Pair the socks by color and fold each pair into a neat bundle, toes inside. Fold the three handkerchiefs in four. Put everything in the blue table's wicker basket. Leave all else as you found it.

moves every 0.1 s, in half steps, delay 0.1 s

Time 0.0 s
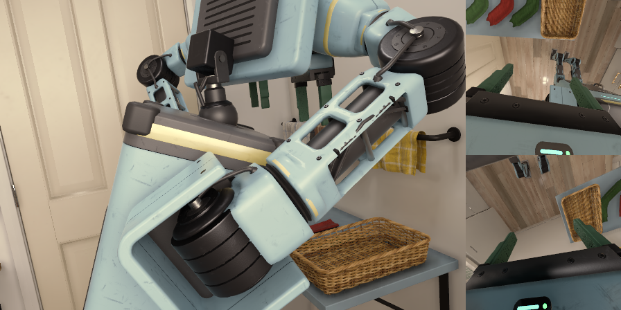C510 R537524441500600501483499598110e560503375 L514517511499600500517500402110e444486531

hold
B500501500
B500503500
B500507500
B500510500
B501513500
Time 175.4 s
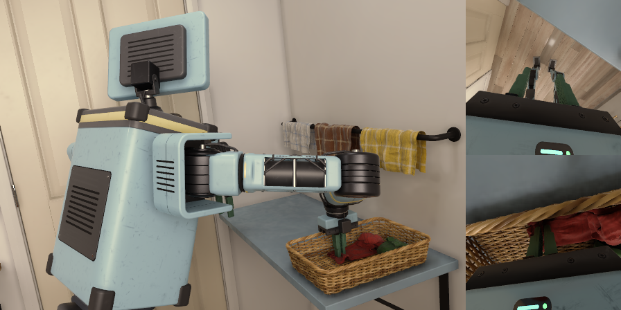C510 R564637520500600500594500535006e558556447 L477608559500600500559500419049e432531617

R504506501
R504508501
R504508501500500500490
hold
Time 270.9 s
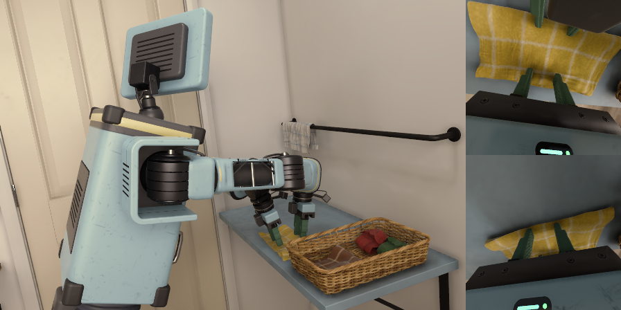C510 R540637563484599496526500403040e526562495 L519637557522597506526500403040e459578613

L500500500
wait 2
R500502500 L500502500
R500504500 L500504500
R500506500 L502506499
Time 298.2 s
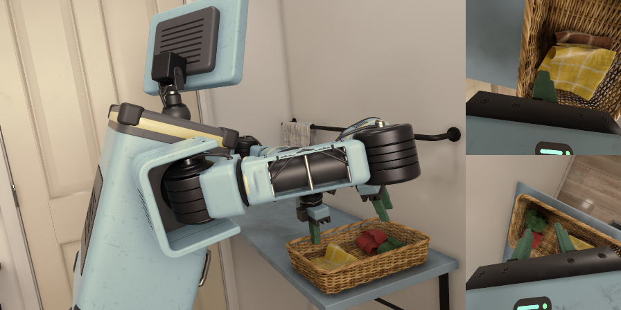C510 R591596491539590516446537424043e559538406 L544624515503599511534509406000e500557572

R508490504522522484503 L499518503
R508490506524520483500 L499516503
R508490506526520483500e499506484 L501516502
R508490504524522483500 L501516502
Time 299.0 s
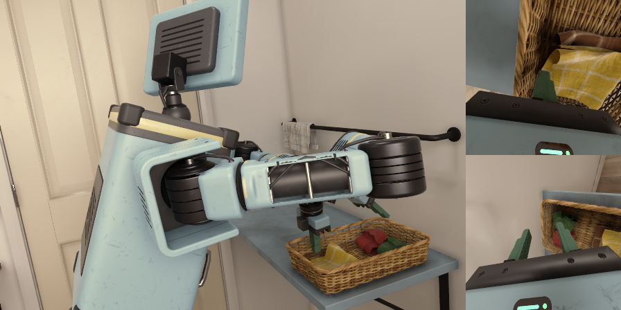C510 R594592492568568528442573464049e559543401 L544631516503599511534509406000e500561572

R503494503521516486500 L500512500
R501496504518512490500 L498512501
R503496501512510492500 L500508500
L500504500
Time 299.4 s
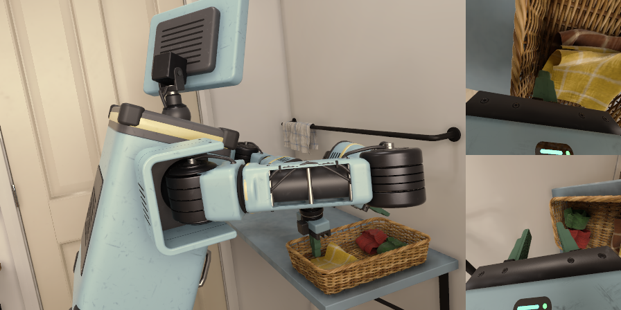C510 R595590493576558528446581480049e559547402 L544634516503599511534509406000e499562572

hold
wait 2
L498502501
L498506501
L498508501
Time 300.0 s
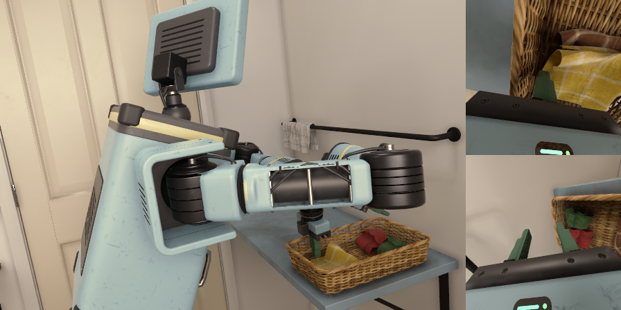C510 R595590493577558528446582480049e559547402 L544634516503599511534509406000e499562572

L498508501
L496506501
L496506501
L498504501
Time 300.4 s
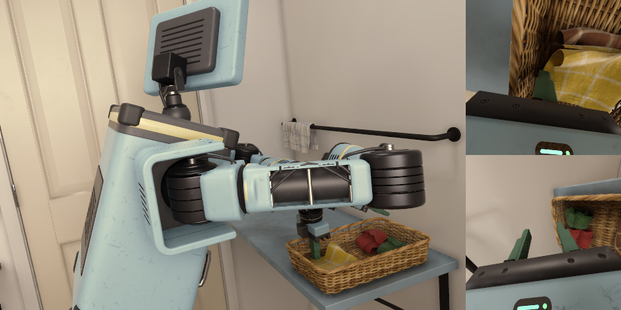C510 R595590493577558528446582480049e559547402 L543636516503599511534509406000e499563572

hold
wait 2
L500502500
L500504500
L500504500
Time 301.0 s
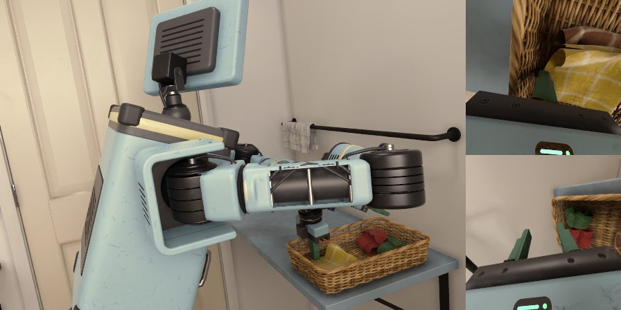C510 R595590493577558528446582480049e559547402 L543636516503599511534509406000e499563572

hold
L500502500
hold
L501502502
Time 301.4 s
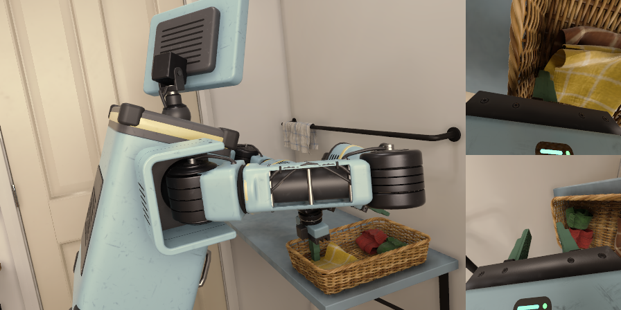C510 R595590493577558528446582480049e559547402 L543637516503599511534509406000e499564572

hold
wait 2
L499500498
L497502497
L494504496
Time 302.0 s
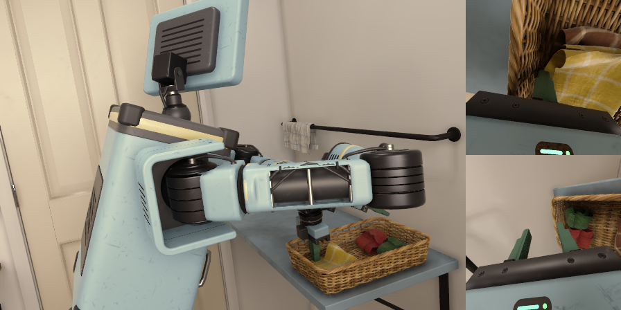C510 R595590493577558528446582480049e559547402 L543637516503599511534509406000e499564572

L495504498
L495504498
L494504496
L492504496
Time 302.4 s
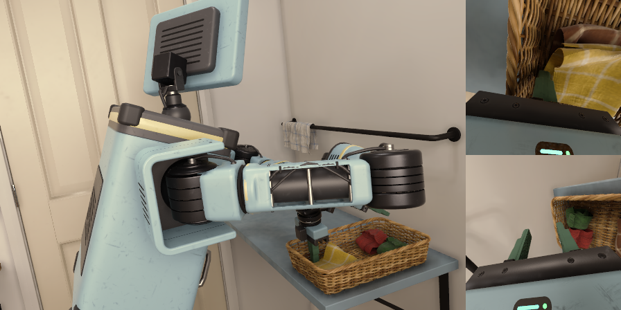C510 R595590493577558528446582480049e559547402 L542637516504599511534509406000e499564572

L492504496
L493502498
L495504498
L495504498
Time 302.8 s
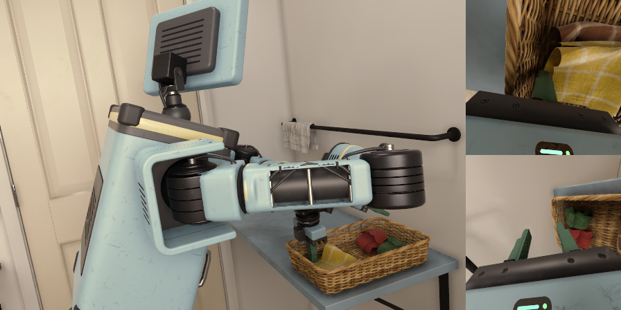C510 R595590493577558528446582480049e559547402 L541637515504599511534509406000e499564572

L492504496
hold
L497504499
hold
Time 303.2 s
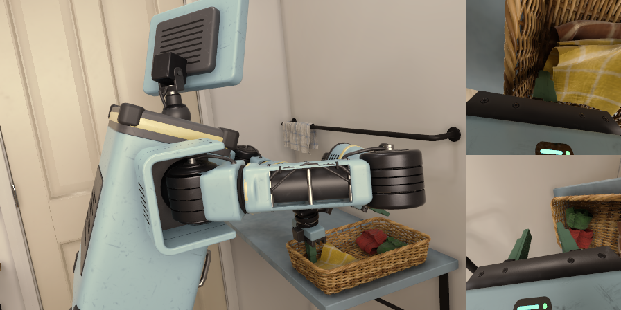C510 R595590493577558528446582480049e559547402 L540637514504599511534509406000e499564572

hold
L500502500
L503502501
L505502502
L508502504
L508502506
L508502506
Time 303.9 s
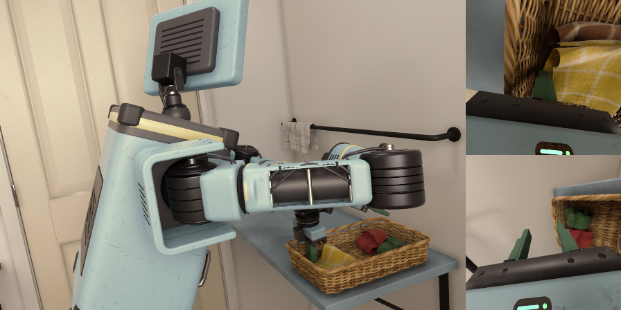C510 R595590493577558528446582480049e559547402 L541637515503599511534509406000e499564572

L508502506
L508502504
L508502504
L508502504
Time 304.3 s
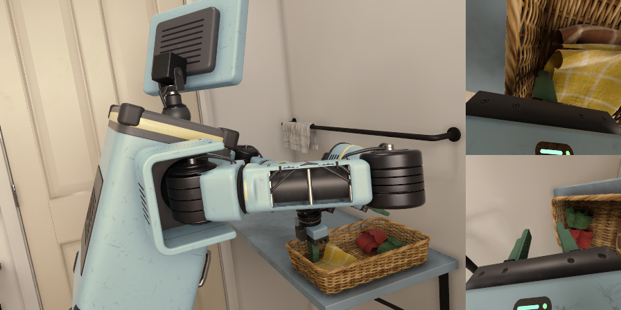C510 R595590493577558528446582480049e559547402 L543637516503599511534509406000e499564572

L508502504
L508502504
L508502504
hold
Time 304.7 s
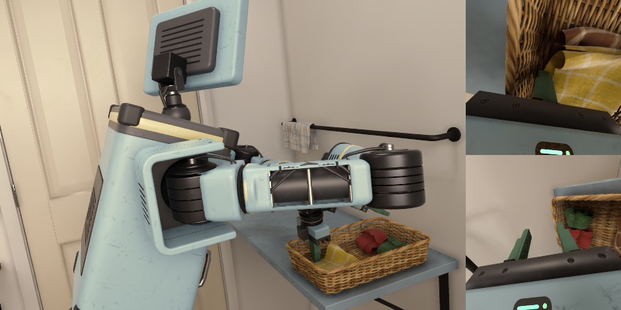C510 R595590493577558528446582480049e559547402 L544637516503599511534509406000e499564571

hold
hold
L500492500
L501480497500502500510
L501472496500502500507
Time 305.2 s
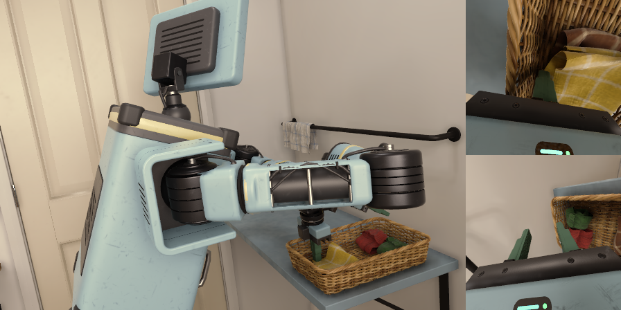C510 R595590493577558528446582480049e559547402 L544636516503599511534509406000e499563572

L500472494500506500510
L500480494496518501500
L498488494495530504508
L496492495495536504500
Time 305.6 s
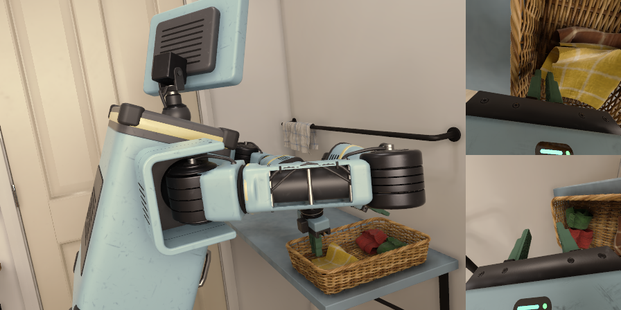C510 R595590493577558528446582480049e559547402 L544631515504600509524507403016e499561573

L498494494495536504506
L498496494495536504500
L496496495495536504506e499490504
L494496494495536504500
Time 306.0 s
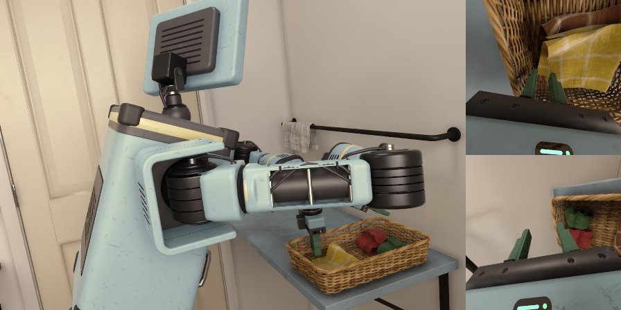C510 R595590493577558528446582480049e559547402 L544630514503600504497504400028e499560574

L494498494496536506505
L494500496496536506500
L497500497497536503503
L495502498498536501500
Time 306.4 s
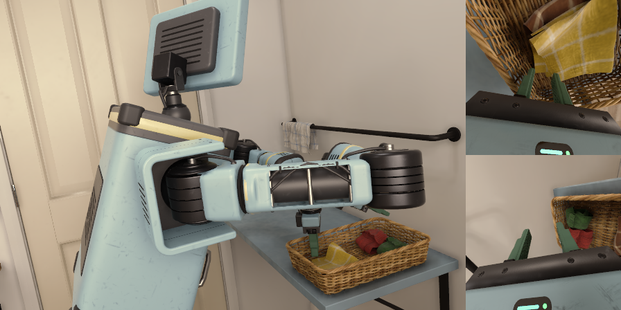C510 R595590493577558528446582480049e559547402 L542629513500600500469500405036e498560574

L495504498498536501504
L495506498499536503500
L497508497499536503504
L497508499498536501500
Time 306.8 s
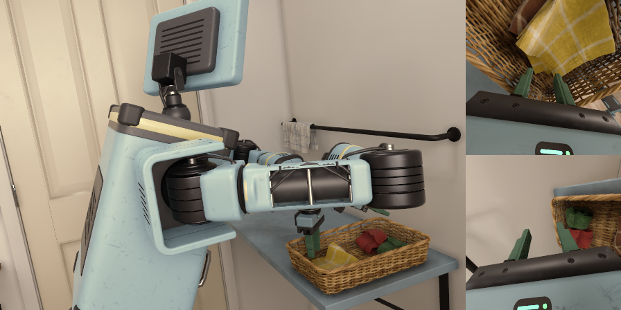C510 R595590493577558528446582480049e559547402 L541630512499600499444498417044e498560574

L497510499498534501500e502496499
L498514501498526501500
L500516500500514500500
L500518500500506500500
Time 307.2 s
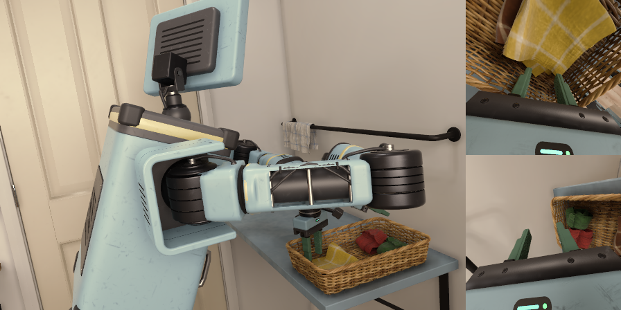C510 R595590493577558528446582480049e559547402 L541633512498600498427497431044e498561574

L499518498
hold
L500502500
hold
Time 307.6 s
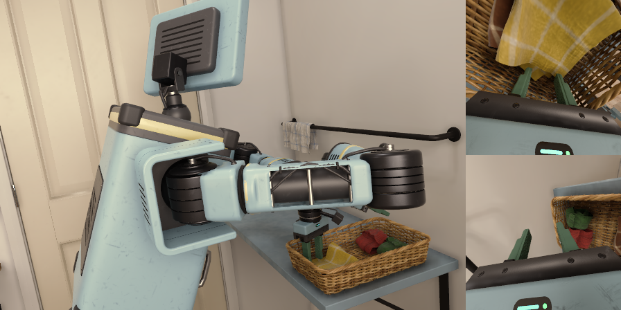C510 R595590493577558528446582480049e559547402 L541636512498600498426497433044e498562574

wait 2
L500502500
L500506500
L500506500
L500504500
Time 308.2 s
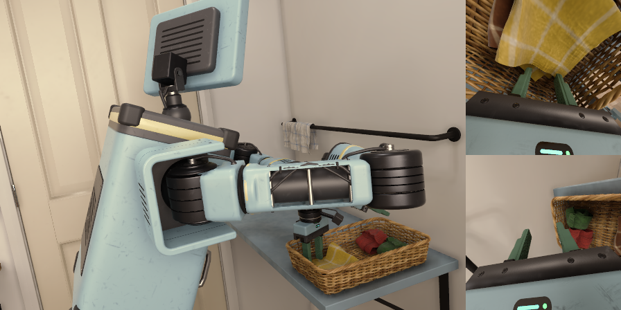C510 R595590493577558528446582480049e559547402 L541636512498600498426497433044e498562574

L500504500
L500506500
L500506500
L500504500
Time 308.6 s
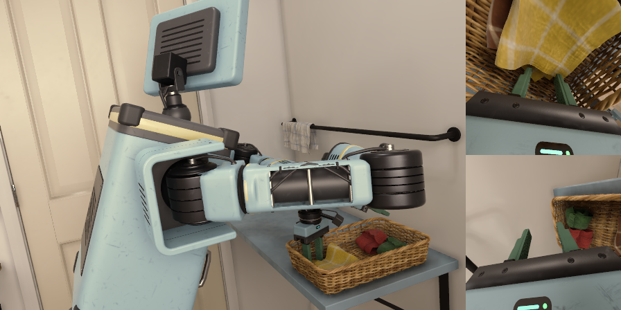C510 R595590493577558528446582480049e559547402 L541637512498600498426497433044e498563573

L500504500
L500506500
hold
hold
L500504500501500502495
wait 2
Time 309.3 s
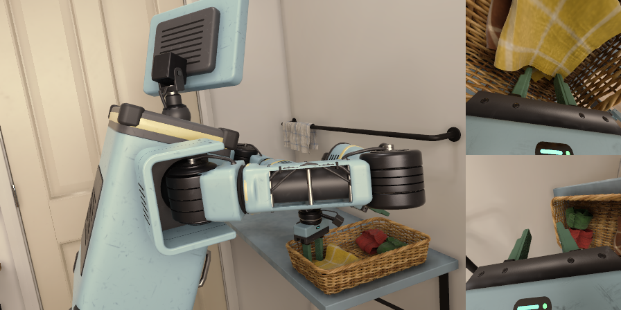C510 R595590493577558528446582480049e559547402 L541637512498600498426497433039e498563573

hold
L500504500500500500496
hold
hold
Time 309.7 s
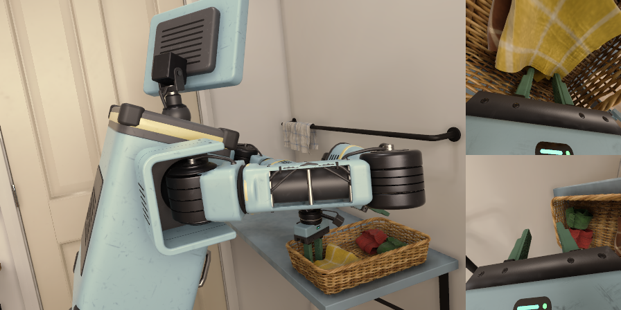C510 R595590493577558528446582480049e559547402 L541637512498600498426497433036e498563573

hold
L499504503500500500495
hold
L501504502
hold
L501506502501500502496
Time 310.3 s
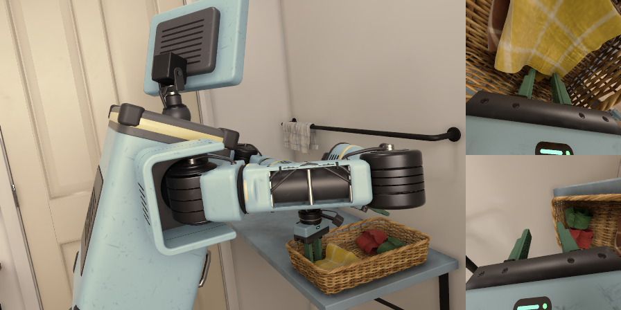C510 R595590493577558528446582480049e559547402 L541637512498600497426497433031e498563573

hold
L501504502
hold
L501504502500498500495
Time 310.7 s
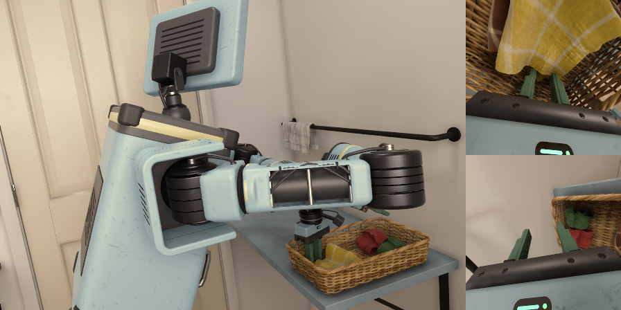C510 R595590493577558528446582480049e559547402 L541637512497600497426496433027e498563573

hold
hold
hold
L501506502502500499495
hold
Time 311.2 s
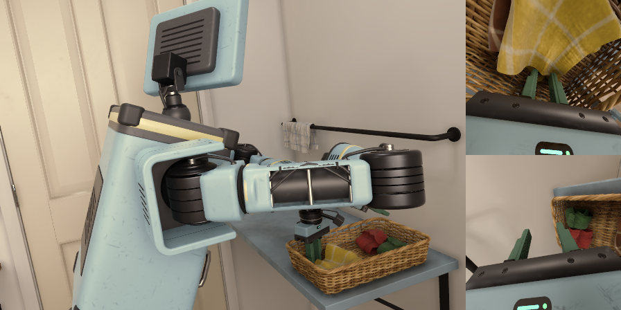C510 R595590493577558528446582480049e559547402 L541637512497600497427496432018e498563573

L500504500500500500500
hold
L501504502500500500496
hold
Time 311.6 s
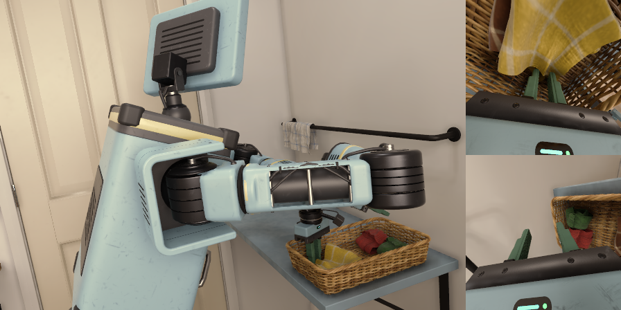C510 R595590493577558528446582480049e559547402 L542637512498600497426497432014e498563573

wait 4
L500506500501500502497
hold
L498504501
hold
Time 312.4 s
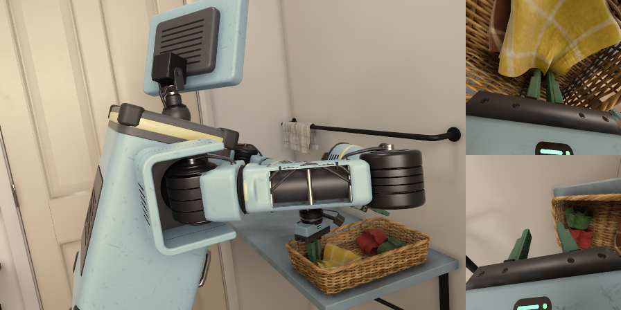C510 R595590493577558528446582480049e559547402 L542637512497600497426496433011e498563573

L498506501500500500497
hold
L498504501
hold
L500504500502500499497
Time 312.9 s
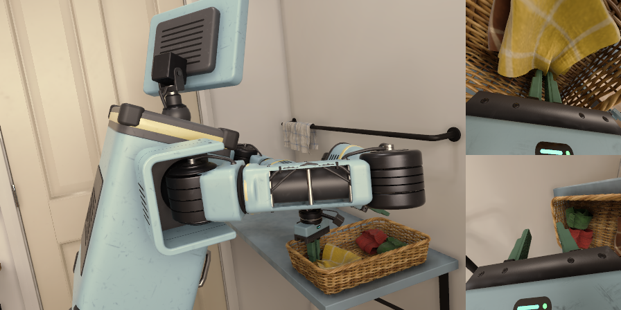C510 R595590493577558528446582480049e559547402 L541637512497600497426496433007e498563573

L497506499
L497506499500500500506
L497504499
hold
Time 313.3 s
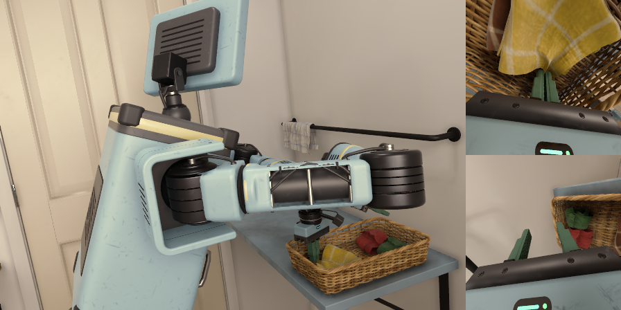C510 R595590493577558528446582480049e559547402 L541637512498600498426497433006e498563573

hold
L498504501501500502497
L497506499
hold
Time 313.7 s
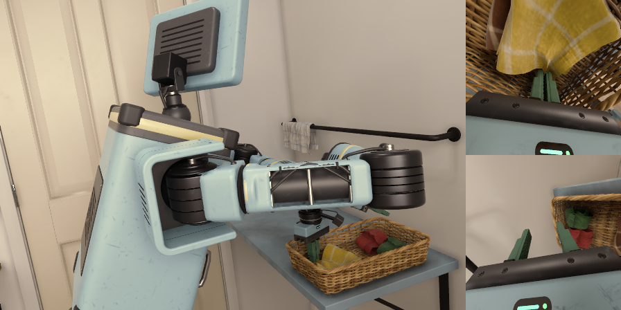C510 R595590493577558528446582480049e559547402 L541637512498600498426497433002e498563573

L497504499500500500505
hold
hold
L497504499501500502495
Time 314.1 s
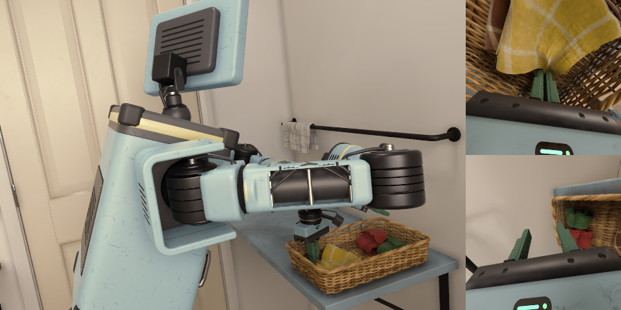C510 R595590493577558528446582480049e559547402 L541637512498600498426497433003e498563573

hold
hold
L498506501
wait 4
L499498498
L499492498
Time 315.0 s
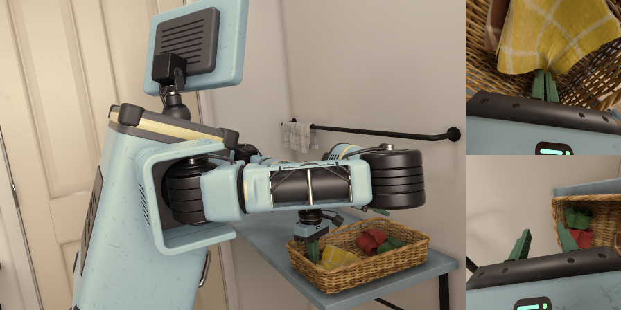C510 R595590493577558528446582480049e559547402 L541637512498600498426497433002e498563573

L501482496
L500476494
L501474491
L501474491
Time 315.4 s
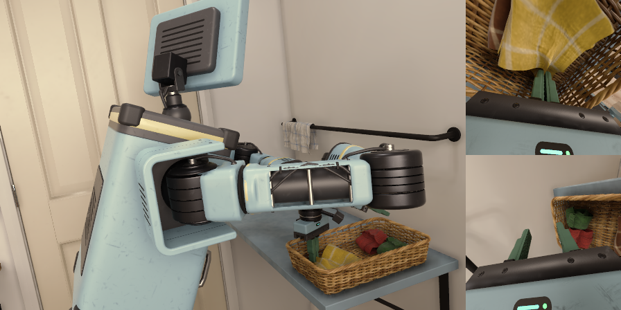C510 R595590493577558528446582480049e559547402 L541633510497600498426497433002e499561573

L502474489
L502476489
L502480489
L502482489
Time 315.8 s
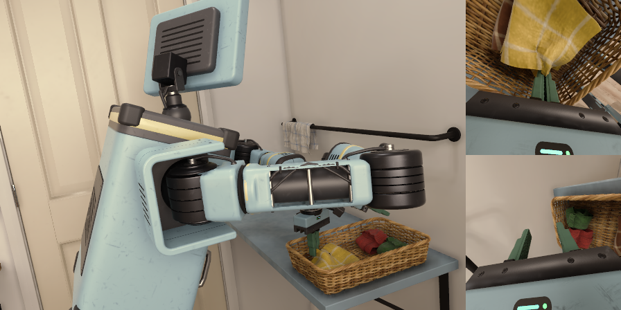C510 R595590493577558528446582480049e559547402 L541628508497600498426497433002e500559572

L503486490
L502490493
L501494496
hold
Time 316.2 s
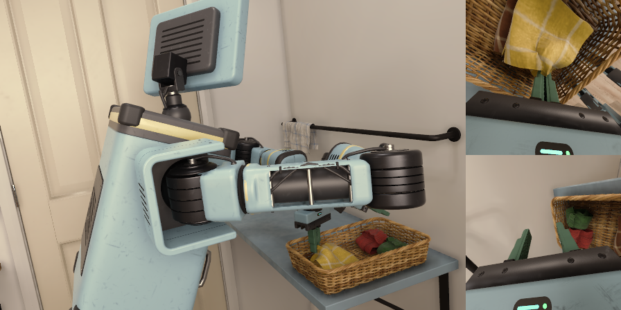C510 R595590493577558528446582480049e559547402 L542625506497600498426497433002e501558571

hold
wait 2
L505502507499502498500
L509502514499508498500
L514504521502512499500
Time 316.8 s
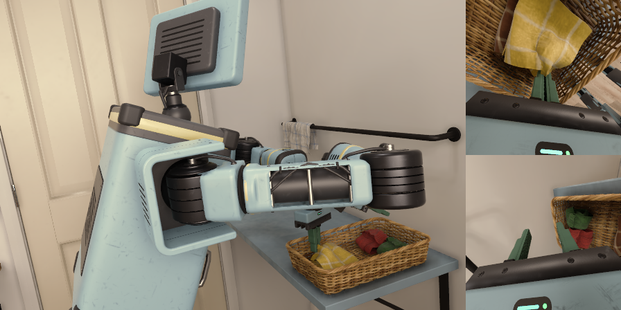C510 R595590493577558528446582480049e559547402 L542625507498600498425497434002e501558571

L517504524501516497500
L518506521501516497500
L515506520503516497500e499492503
L514510516503512497500
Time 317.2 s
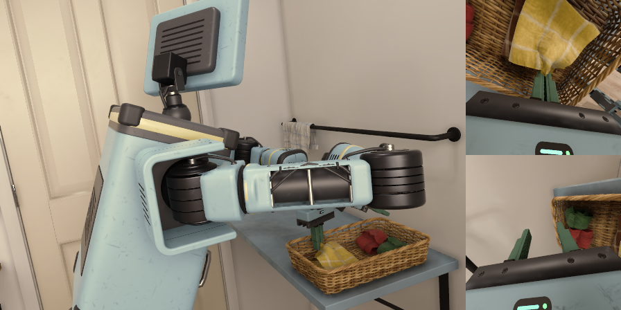C510 R595590493577558528446582480049e559547402 L546626512499600499418499443002e500557572

L513514514501508497500
L511526513
L511530513
L508528510
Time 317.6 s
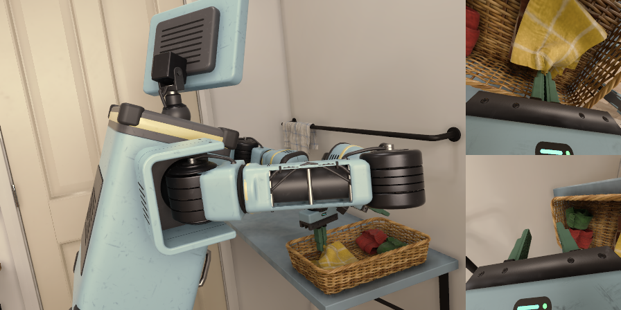C510 R595590493577558528446582480049e559547402 L549630515500600500415500447002e500559572

L506522504500502500510
L503514501500508500507
L497504499500514500513
L495500498500518500500
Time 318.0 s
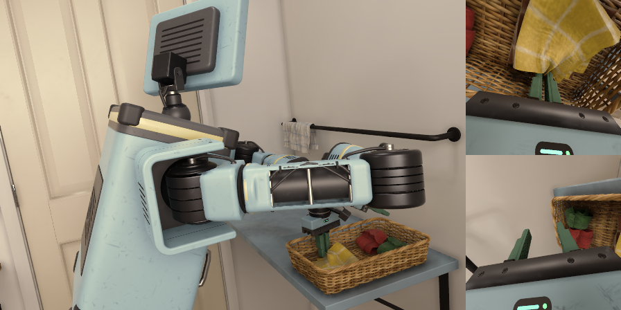C510 R595590493577558528446582480049e559547402 L550634516500600500413500450007e500561572

L492500496500522500517
L489502498500522500500
L487502498500520500514
L486500496500520500500
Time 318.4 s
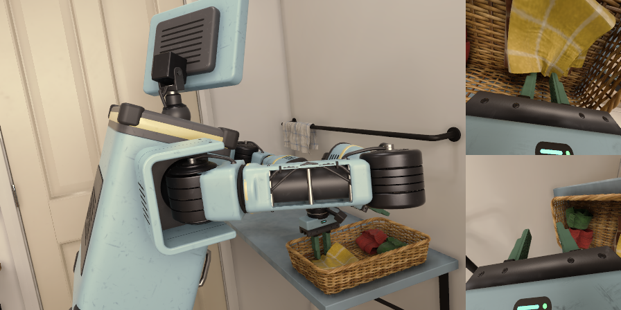C510 R595590493577558528446582480049e559547402 L548634515500600499406500465032e499561573

L483500495500518500507
L486500496500512500500
L489502498500508500500
Le502492499
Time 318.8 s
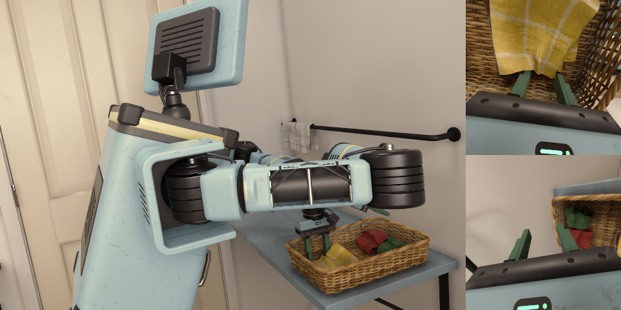C510 R595590493577558528446582480049e559547402 L544634514501600499403500476046e498561574

L498500501501502502500
hold
L499502498500500500500
hold
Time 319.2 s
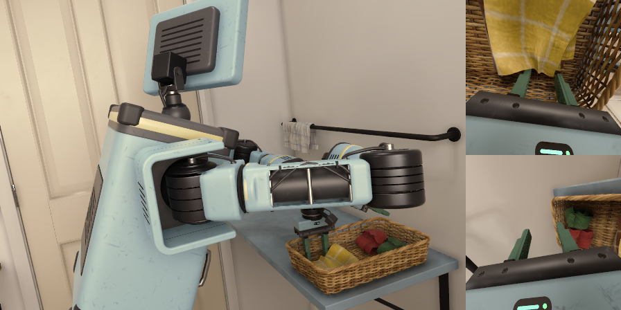C510 R595590493577558528446582480049e559547402 L544635515500600500403500477046e499560574

L500500500
hold
L501500497
L501502496501500497500
L501502496
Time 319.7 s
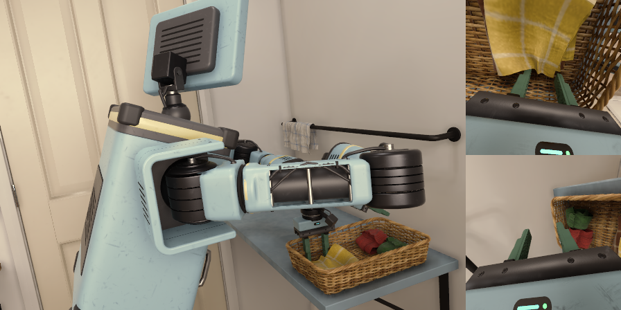C510 R595590493577558528446582480049e559547402 L544635514501600500403501477046e499560573

L499502496501498497500
L501502496501498496500
L501502496
hold
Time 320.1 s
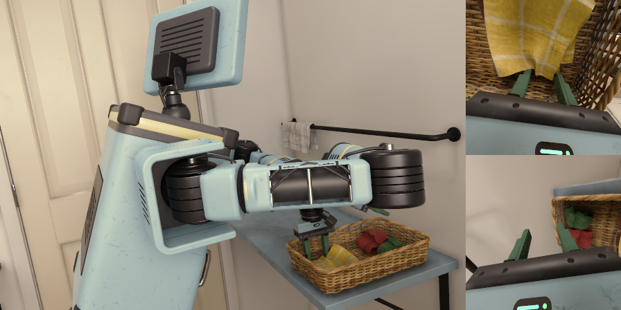C510 R595590493577558528446582480049e559547402 L544635513503600500403503476046e499560573

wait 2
L500502500
L500504500
L500506500
L500506500
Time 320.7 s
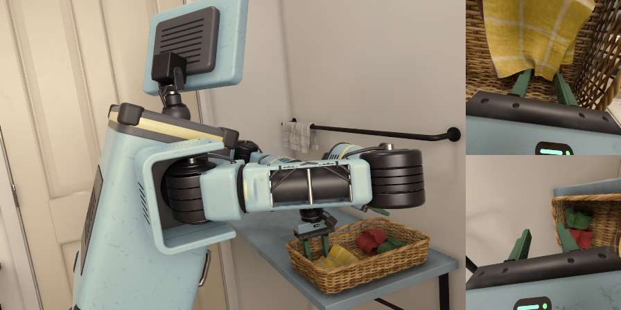C510 R595590493577558528446582480049e559547402 L544636513503600500403503476046e499561573

L500506500
L501506502
L501506502
L500506500
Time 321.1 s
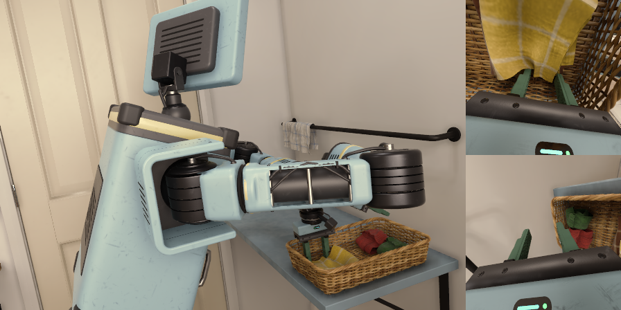C510 R595590493577558528446582480049e559547402 L544637513503600500403503476046e499561573

L500506500
L500506500
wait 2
L501506502500500500493
L503506501
